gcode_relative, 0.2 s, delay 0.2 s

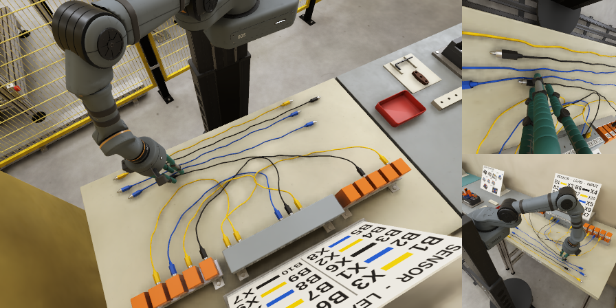R 335 -371 884, 4 26 -96, -79 60 13, 30. Base. Camera 729 -322 1683, -42 17 -89, 44 90 -4

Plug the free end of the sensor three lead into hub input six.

G4 P0
